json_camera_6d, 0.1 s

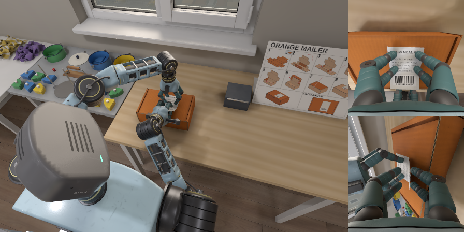R -33 -32 902, 26 -36 90, -8 92 39, 17, tips 18 -16 131, 19 17 131, -19 16 131, -19 -17 131. L -12 -84 956, 7 57 82, 96 17 -21, 35, tips 18 25 131, 19 -26 131, -19 -25 131, -19 25 131. Base. Camera 821, -7 -58 -81
{"right": {"position": [-0.033, -0.032, 0.902], "rotation": [0.962, 0.175, -0.211, -0.082, 0.917, 0.389], "gripper": 0.017, "thumb": [0.018, -0.016, 0.131], "index": [0.019, 0.017, 0.131], "middle": [-0.019, 0.016, 0.131], "ring": [-0.019, -0.017, 0.131]}, "left": {"position": [-0.012, -0.084, 0.956], "rotation": [0.260, -0.804, 0.535, 0.963, 0.173, -0.208], "gripper": 0.035, "thumb": [0.018, 0.025, 0.131], "index": [0.019, -0.026, 0.131], "middle": [-0.019, -0.025, 0.131], "ring": [-0.019, 0.025, 0.131]}, "base": [0.000, 0.000, 0.000]}

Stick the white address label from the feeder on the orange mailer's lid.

{"right": {"position": [-0.034, -0.029, 0.900], "rotation": [0.963, 0.173, -0.207, -0.082, 0.918, 0.387], "gripper": 0.017, "thumb": [0.018, -0.017, 0.131], "index": [0.019, 0.017, 0.132], "middle": [-0.019, 0.012, 0.130], "ring": [-0.019, -0.016, 0.131]}, "left": {"position": [-0.012, -0.080, 0.962], "rotation": [0.262, -0.797, 0.545, 0.963, 0.175, -0.207], "gripper": 0.035, "thumb": [0.019, 0.026, 0.131], "index": [0.019, -0.025, 0.131], "middle": [-0.019, -0.026, 0.131], "ring": [-0.019, 0.025, 0.131]}, "base": [0.000, 0.000, 0.000]}
